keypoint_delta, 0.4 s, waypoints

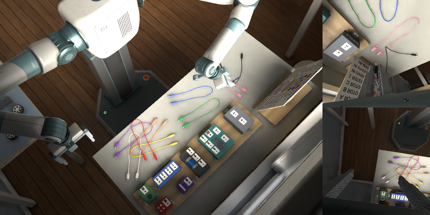R -428 1236 343, 0 100 0, 73 0 68, 128. L 233 1400 707, 53 84 13, -24 -1 97, 11. Base. Camera 1589, -7 92 39, 100 7 0

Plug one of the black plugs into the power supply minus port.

R500500500 L508559394513494488507494509 B500500500
